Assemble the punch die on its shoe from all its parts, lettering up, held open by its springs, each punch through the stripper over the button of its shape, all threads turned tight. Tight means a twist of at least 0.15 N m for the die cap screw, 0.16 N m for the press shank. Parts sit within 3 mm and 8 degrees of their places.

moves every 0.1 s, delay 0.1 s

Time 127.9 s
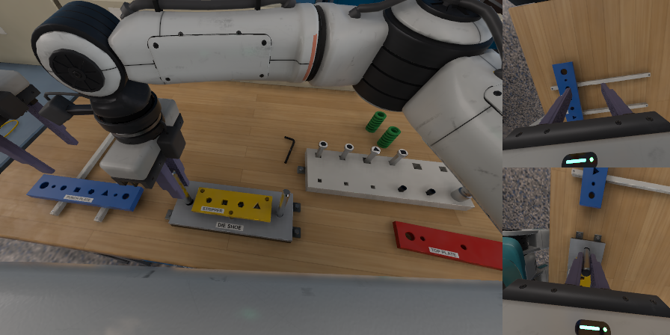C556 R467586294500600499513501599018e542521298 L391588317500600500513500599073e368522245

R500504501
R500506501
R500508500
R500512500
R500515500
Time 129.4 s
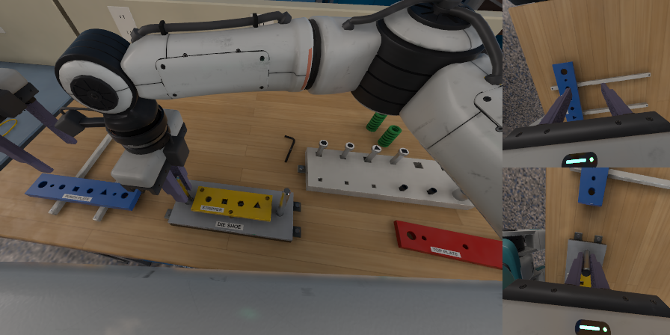C556 R467591294500600500513500599018e542522298 L391587317500600500513500599073e368522245

hold
hold
R500499500500500500500
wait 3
R500500500500500500515
hold
hold
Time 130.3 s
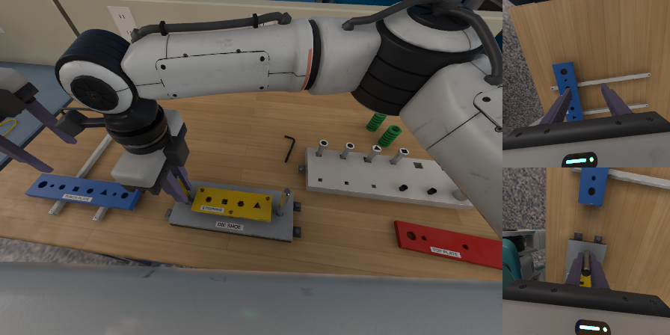C556 R467591295500600500513500599018e542522298 L391587317500600500513500599073e368522245

hold
hold
hold
R500492500
R500482500
R500468500
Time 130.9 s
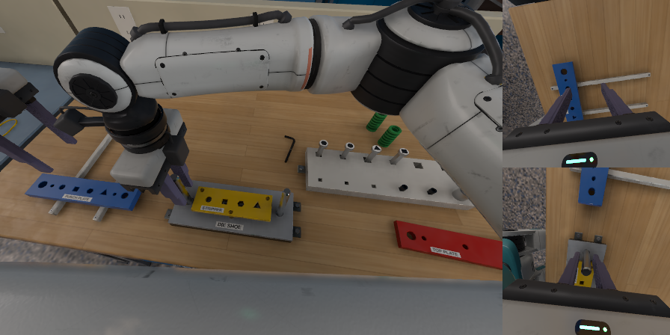C556 R467589295500600500513500599033e542520298 L391587317500600500513500599073e368522245

R501458500
R504458502
R510466504500501500520
R524481509500503500500e522489503
R539494514500504500500e537494506
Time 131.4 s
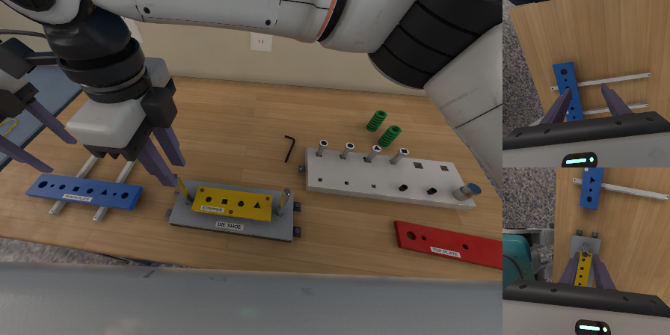C556 R470569296500600500514500599033e547512298 L391587317500600500513500599073e368522245

R549500518499505500500
R555502520499506499500
R557503520500507499500
R557503520500507499500
R557502521500506499500
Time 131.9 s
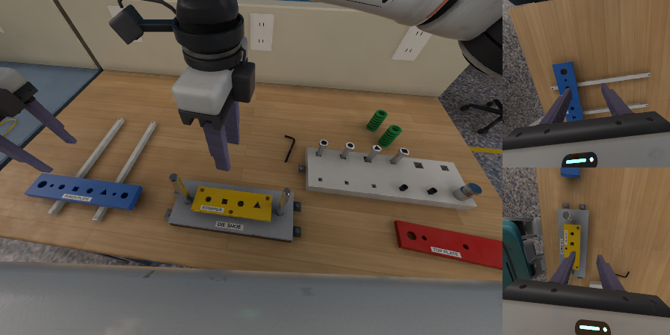C556 R496569305500600500524500597053e570513299 L391587317500600500513500599073e368522245

R557503521500506499500e550504488
R557503520500506500500
R556503520500507500500
R556505521500507499500
R557507521500506499500
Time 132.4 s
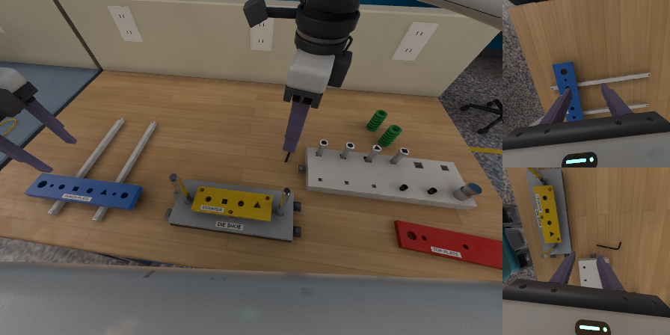C556 R527571317499600500536500593053e598517293 L391587317500600500513500599073e368522245

R557508520500506499500e533506479
R556509521500506499500e529505479
R556510521500506499500e525506480
R556511520500507499500
R556511520500507500500
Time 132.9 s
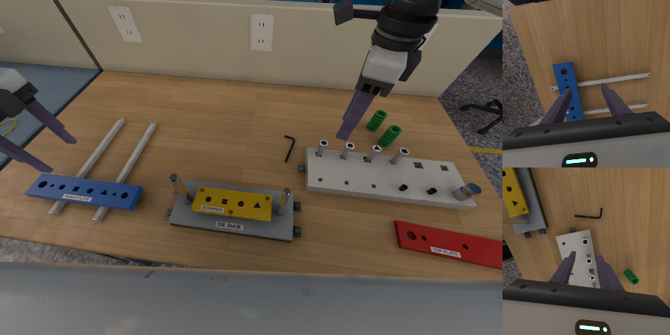C556 R562576330500600500548501588053e618522279 L391587317500600500513500599073e368522245

R556511521500506500500
R556510521501506499500
R554511520501506499500
R547512518501506499500e505502494
R538513515501505499500e502501498
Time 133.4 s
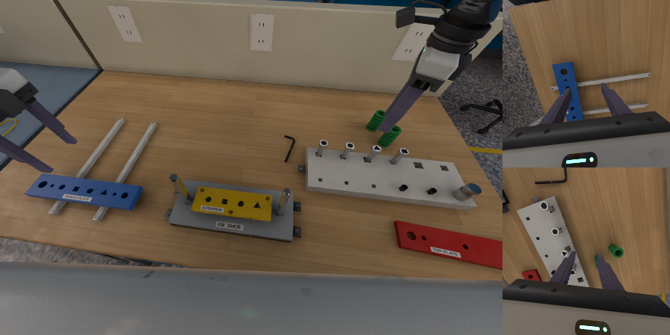C556 R593582341499600499558501581053e623526273 L391587317500600500513500599073e368522245

R523514509
R509515504500501499500
R502509501
hold
R500500500
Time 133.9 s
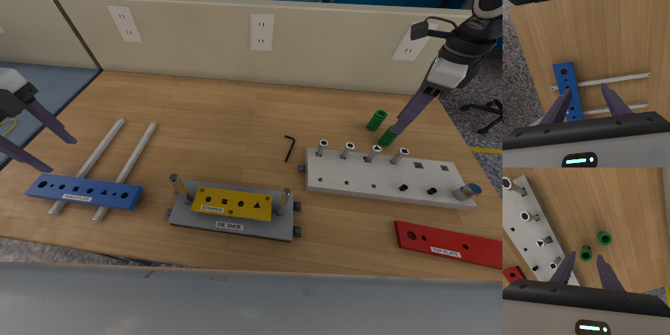C556 R601588344500600499561500579053e624527273 L391587317500600500513500599073e368522245

hold
R500501500e501495499 Le500493500
R500504499
R500509499
R500516499
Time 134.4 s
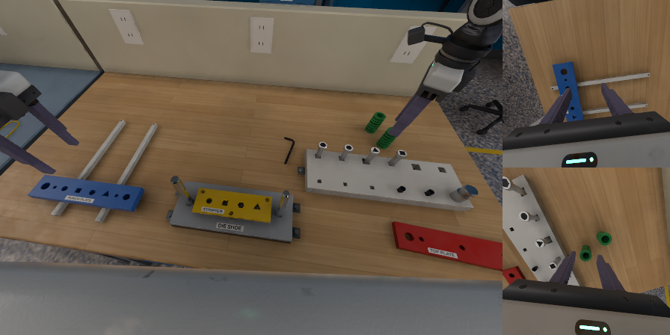C556 R601592344500600500561500579053e624529273 L391589317500600500513500599073e368523246

R500518500
R500516500
R500510500
R500505500
hold
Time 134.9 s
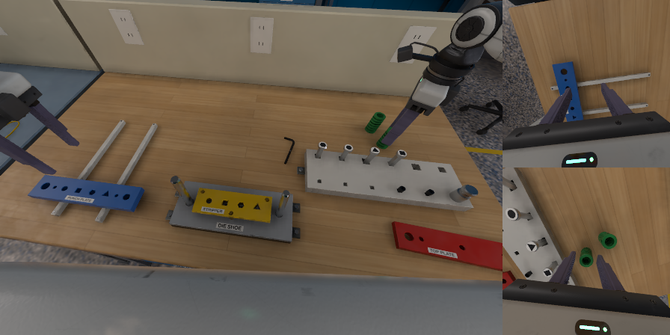C556 R601599344500600499561500579053e624532273 L391589317500600500513500599073e368523245

hold
R500500500500500500460
R500500500500500500460
R500500500500500500460
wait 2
R500500500500500500469
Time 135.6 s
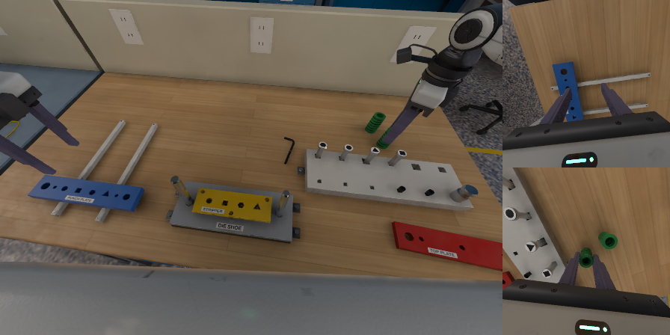C556 R601599344500600500561500579031e624532273 L391589317500600500513500599073e368523245

hold
hold
R499492500
R496483498
R486472491500497500500
R476464483500495500500
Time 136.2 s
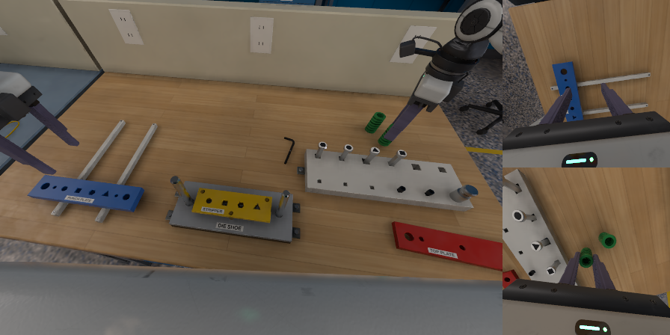C556 R600595343500600500561500579031e624531272 L391589317500600500513500599073e368523245

R467461477500494500500
R460463473500493501500e502485496
R455469469499492501500
R452475467499491500500
R450481466499491500500
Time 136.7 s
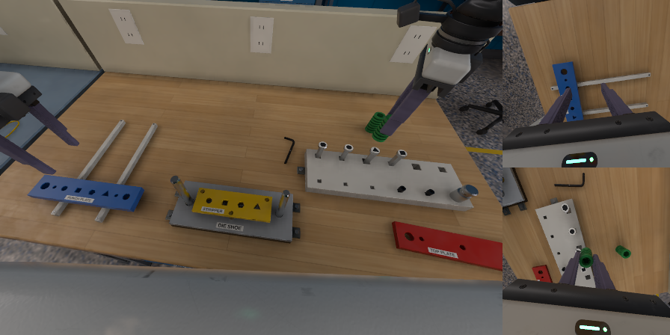C556 R577574327501600501548499588031e625523271 L391589317500600500513500599073e368522245

R449484465499491501500
R449485465499491501500e486488514
R448486465499490501500
R448486465499490500500
R448486465499491500500
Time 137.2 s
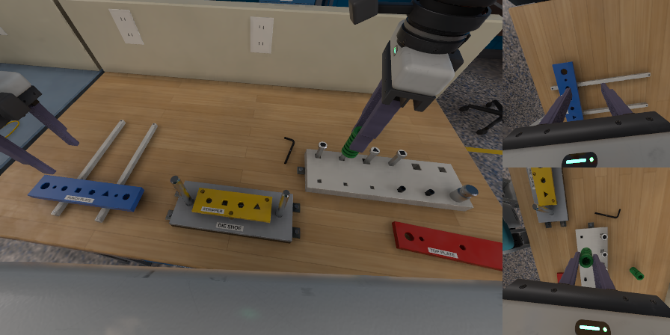C556 R552567310501600501533499594031e619518277 L391589317500600500513500599073e368522245

R448486465499491501500
R449486466499491501500e464482522
R453487469499491501500e463482519
R459491473499492501500e465485515
R472503481499495501500
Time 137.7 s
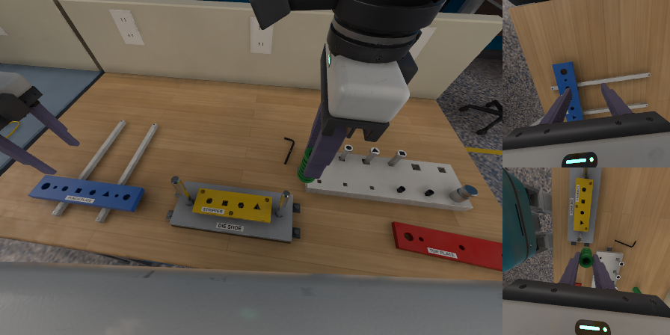C556 R523560290501600500515500599031e596508291 L391589317500600500513500599073e368523245

R485513490500498501500
R495514497
R498510499
R500505500
hold
